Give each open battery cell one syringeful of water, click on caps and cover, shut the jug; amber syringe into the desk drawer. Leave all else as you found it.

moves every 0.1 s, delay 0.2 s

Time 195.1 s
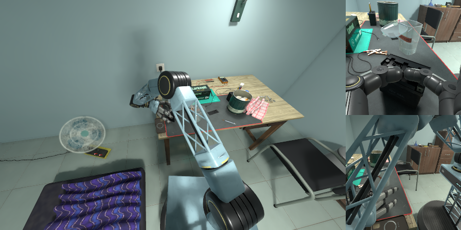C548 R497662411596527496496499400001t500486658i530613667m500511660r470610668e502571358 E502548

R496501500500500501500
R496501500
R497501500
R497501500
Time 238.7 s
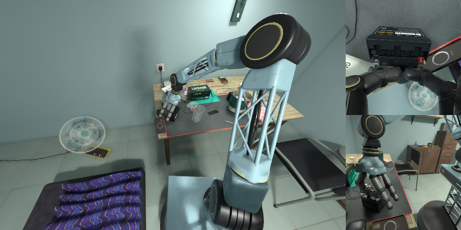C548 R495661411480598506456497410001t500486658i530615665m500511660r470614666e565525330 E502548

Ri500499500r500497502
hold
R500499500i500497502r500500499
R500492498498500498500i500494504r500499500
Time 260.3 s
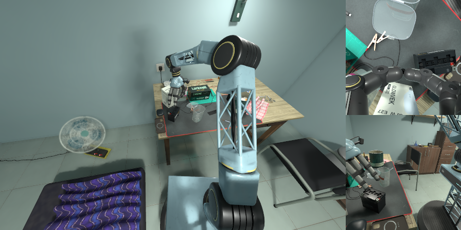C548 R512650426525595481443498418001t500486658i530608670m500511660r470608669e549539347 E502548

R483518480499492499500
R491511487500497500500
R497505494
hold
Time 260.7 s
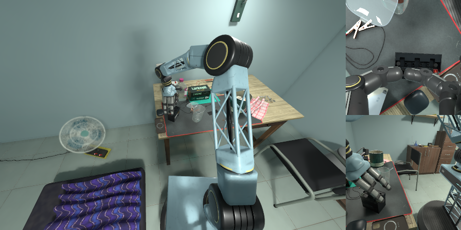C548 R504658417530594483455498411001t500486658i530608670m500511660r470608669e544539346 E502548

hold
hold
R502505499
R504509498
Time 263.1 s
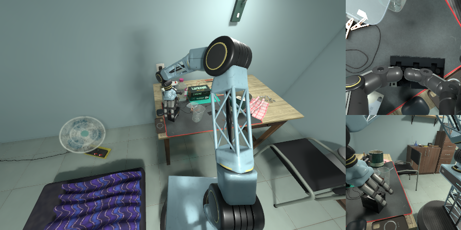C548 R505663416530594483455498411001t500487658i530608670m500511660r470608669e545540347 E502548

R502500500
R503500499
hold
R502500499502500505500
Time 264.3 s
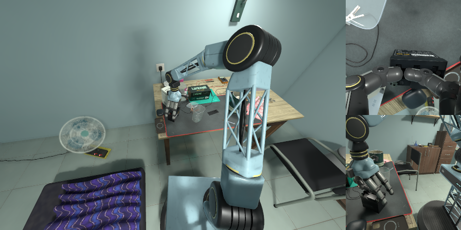C548 R506664416505600496455499411001t500487658i530608670m500511660r470608669e558531339 E502548

hold
hold
Rt500503498m500497499
hold
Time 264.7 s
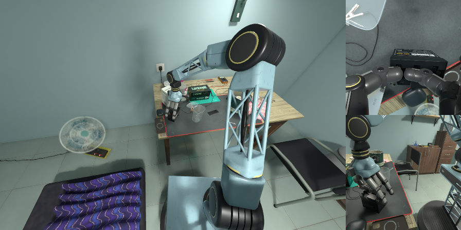C548 R506664415504600496455498411001t500487658i530608670m500511660r470608669e559531338 E502548

Rt500501499m500498500
Rt500499500m500500499
Rm500500499
Rt500499500m500501499
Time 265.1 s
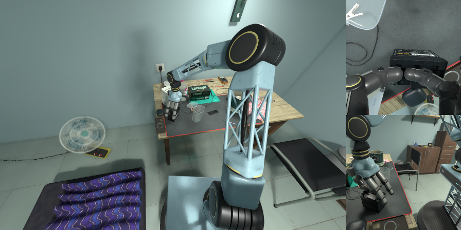C548 R506664415504600496455498411001t500487658i530608670m500511660r470608669e559531339 E502548

Rt500498500m500502500
Rt500498500m500502500
Rt500495500m500504500
hold
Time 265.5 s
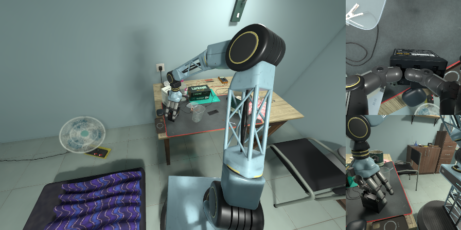C548 R506664415504600496455498411004t500485658i530608670m500513660r470608669e559531339 E502548

Rt500495500
Rt500496501
hold
hold
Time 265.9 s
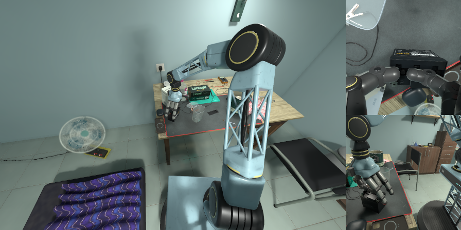C548 R506664415504600496455498411012t500481657i530608670m500516660r470608669e559531338 E502548

R499498497500500502500
R497495494499500504500
R495494491498500505500t500499501i500502499r500502499
R494496491498500505500t500501500i500509494r500509494
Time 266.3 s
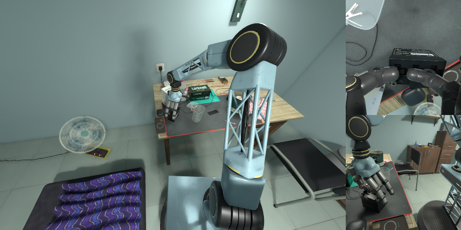C548 R506663414502600496455497411013t500480658i530608670m500516660r470608669e560530337 E502548

R496500493499500504500i500512491r500512491
R499502497t500502499i500511491r500511491
R500504500i500508493r500508493
R500504500i500505496r500505496
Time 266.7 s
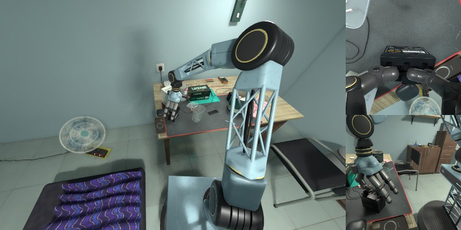C548 R504662412497600494455493411012t500480658i530619662m500516660r470619662e562530336 E502548

R500505500r500503498
R500506500i500501499r500502499
R500508500
R500509499
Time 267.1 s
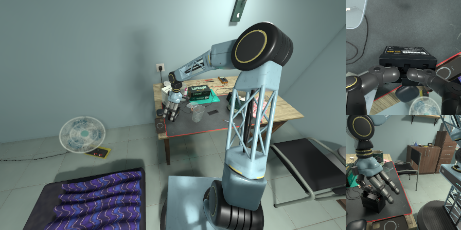C548 R504664412497600494455493411011t500482657i530624657m500516660r470625657e562531337 E502548

Rt500499502
Rt500498503
Rt500498504
hold
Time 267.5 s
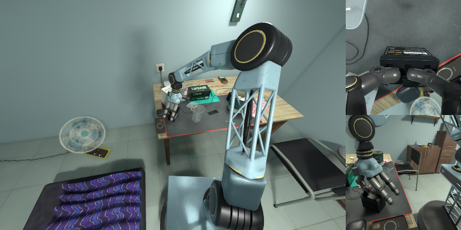C548 R504665412497600495455495411010t500483655i530624657m500516660r470624657e562530337 E502548

Rt500497505
R500501499t500498503
R500490499t500498504
R501475504
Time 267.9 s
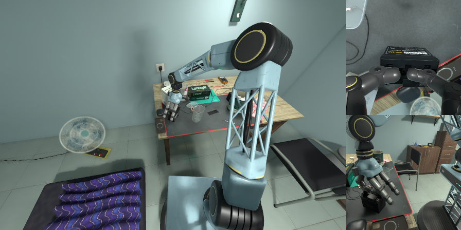C548 R504664412497600495455494411010t500482656i530624657m500516660r470624657e562530337 E502548

R504460510t500500501
R507452519t500501499
R512451528
R516451536499501500500
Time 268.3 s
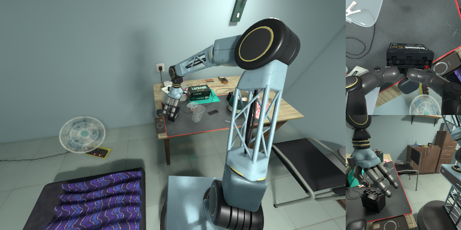C548 R506650416497600494455494411012t500481659i530624657m500516660r470624657e563527333 E502548

R521455542499502500500
R525460545500503500500
R529464545500505499500
R534467544500507499500
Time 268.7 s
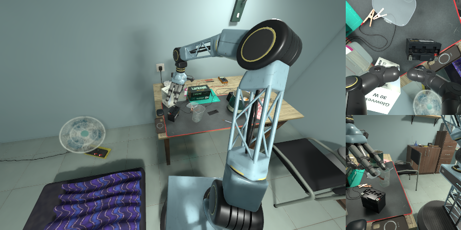C548 R514632431496600494454493412011t500482658i530624657m500516660r470624657e566530336 E502548

R538470543501508499500
R545475540501509499500
R550480534501510499500
R556487527501511499500
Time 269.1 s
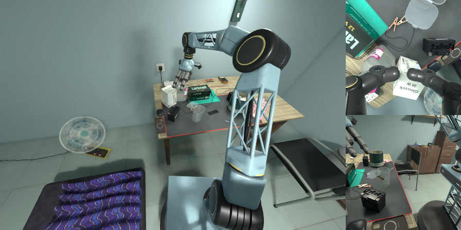C548 R529619448496600494444493417011t500482658i530624657m500516660r470624657e568537343 E502548

R561493517501512499500
R564501505500512499500
R563510494500512499500
R559519485500511499500
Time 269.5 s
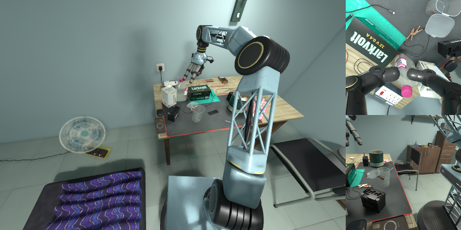C548 R553616456496600495432494427011t500482658i530624657m500516660r470624657e575540345 E502548

R555525478501510499500
R549531473501509499500
R544536470500508499500
R539540469500507499500e508487481
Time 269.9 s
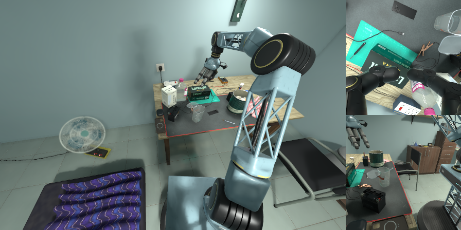C548 R575626448496600496422495438011t500482658i530624657m500516660r470624657e585535337 E502548

R534545469500506499500e500489486
R529549470500506499500e497492491
R525553473500505500500e503499497
R520556477500503500500e506504503
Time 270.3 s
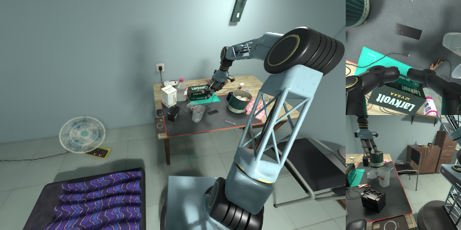C548 R589644436497600497416496445011t500482658i530624657m500516660r470624657e587531331 E502548

R515557480500502500500e506508508
R510554486
R507548491
R505538494
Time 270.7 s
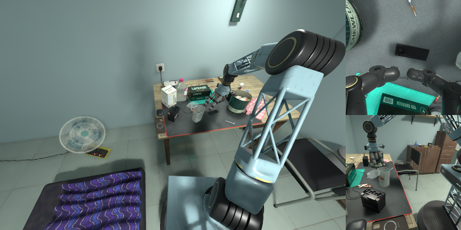C548 R596667427496600497414495449011t500482658i530624657m500516660r470624657e589534333 E502548

R502528495
R501517497
hold
R500502500
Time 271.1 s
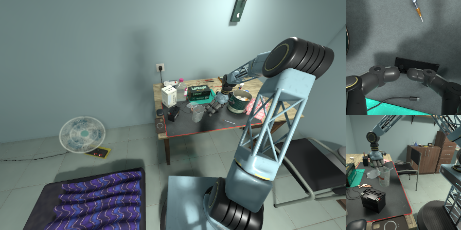C548 R597679425496600497414495449011t500482658i530624657m500516660r470624657e592538337 E502548

hold
hold
R500503501
R500507501
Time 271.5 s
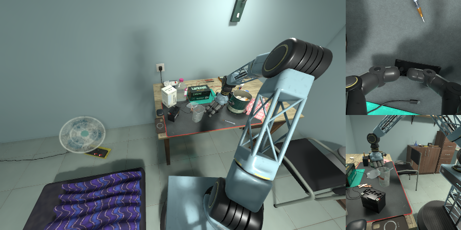C548 R597680425497600497414495449011t500482658i530624657m500516660r470624657e592539337 E502548

R500510502
R500508502
R500505502
hold
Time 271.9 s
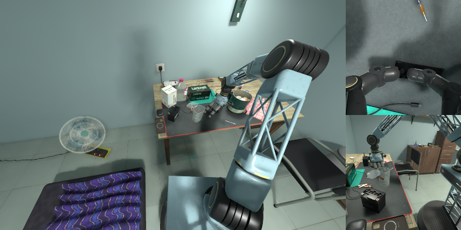C548 R597683426496600497414495449011t500482658i530624657m500516660r470624657e592540339 E502548

hold
hold
Rt500504500m500497501
Rt500505500m500496501
